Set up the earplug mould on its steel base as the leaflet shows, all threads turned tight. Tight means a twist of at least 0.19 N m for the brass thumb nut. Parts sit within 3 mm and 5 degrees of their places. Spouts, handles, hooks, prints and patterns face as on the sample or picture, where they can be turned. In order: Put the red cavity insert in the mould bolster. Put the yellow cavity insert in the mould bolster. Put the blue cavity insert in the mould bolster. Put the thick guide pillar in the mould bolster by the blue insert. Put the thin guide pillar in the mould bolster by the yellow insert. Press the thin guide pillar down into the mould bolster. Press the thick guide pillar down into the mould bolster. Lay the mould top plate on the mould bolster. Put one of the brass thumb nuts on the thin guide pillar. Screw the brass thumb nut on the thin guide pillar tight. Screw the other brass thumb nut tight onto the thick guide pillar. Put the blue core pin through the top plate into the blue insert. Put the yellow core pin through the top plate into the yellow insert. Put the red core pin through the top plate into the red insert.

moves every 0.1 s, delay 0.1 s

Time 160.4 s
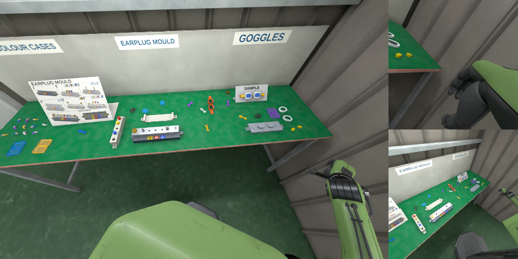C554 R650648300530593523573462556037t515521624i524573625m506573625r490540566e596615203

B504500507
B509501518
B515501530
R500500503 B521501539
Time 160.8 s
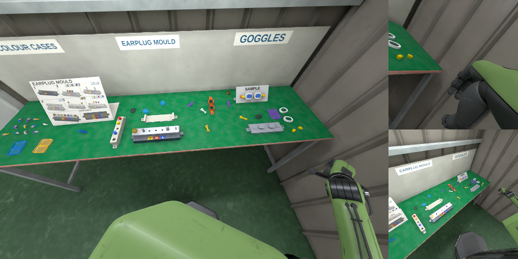C554 R650647300530592523573462556037t515521624i524573625m506573625r490540566e596615204

B525501546
R499500503 B529502554
B533502562
B537502568
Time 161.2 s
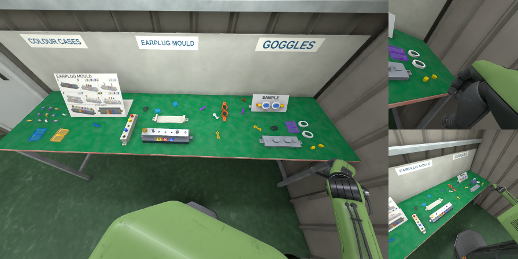C554 R650647301530593523573462556037t515521624i524573625m506573625r490540566e596615204

B539503573
B540503578
R499500501 B540503579
B540503578
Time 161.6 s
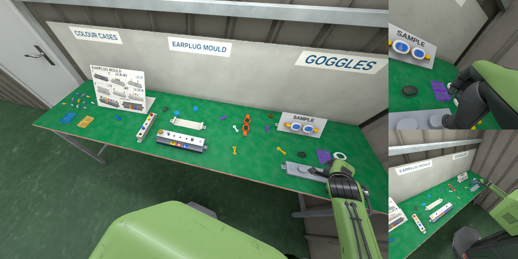C554 R650648301530593523573462556037t515521624i524573625m506573625r490540566e595616204

B540503577
B539503574
B536503570
B533503564
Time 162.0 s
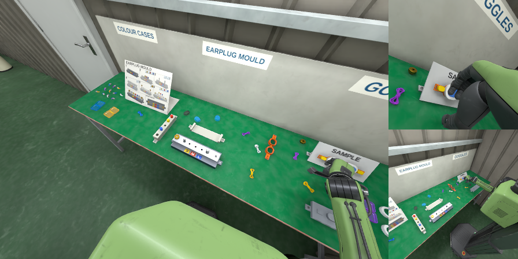C554 R650648301530593523573462556037t515521624i524573625m506573625r490540566e595616204

B529502556
R499499498 B524502547
B520502538
B515501528
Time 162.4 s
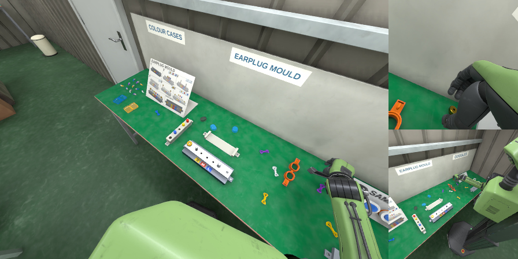C554 R650648300530593523573462556037t515521624i524573625m506573625r490540566e596616204

R500499499 B509501517
R500499497 B504501508
hold
hold
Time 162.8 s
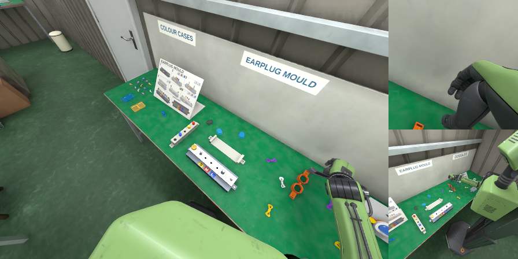C554 R650648300530593523573462556037t515521624i524573625m506573625r490540566e596615203

hold
hold
R505501498500501500500t500499500i500501500m500501500 B500500500
R512502494499502500500
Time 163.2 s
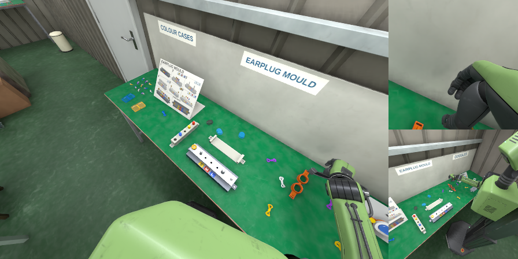C554 R650648300530593523573462556037t515521624i524573625m506573625r490540566e596615203

R521505490499505500500
R528506488498508500500
R527506489496511502500
R522504492496514505500
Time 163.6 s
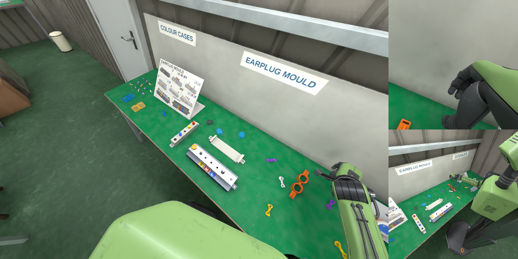C554 R658650296531593519577463552039t515520624i524574625m506574625r490540566e598613204

R518503494496516506500
R516503493496516507500
R517503493496516507500
R517504493496516508500
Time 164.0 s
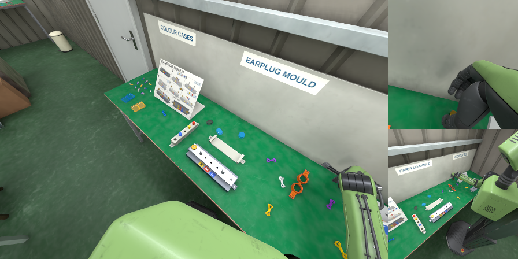C554 R666652292526596507590473535039t515520624i524574625m506574625r490540566e599614213

R517505493497515508500
R517505493498515508500
R517506492498515508500
R517507492498515508500
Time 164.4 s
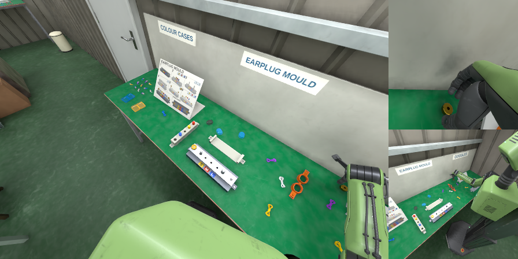C554 R674655289513599497599487511039t515520624i524574625m506574625r490540566e602612227

R516508493499514508500
R513510494499512507500
R508511496500506505500
R504510497
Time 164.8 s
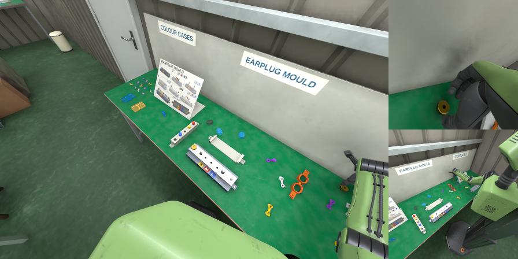C554 R679658287501600494600498494039t515520624i524574625m506574625r490540566e604608235

R501506498
hold
hold
hold
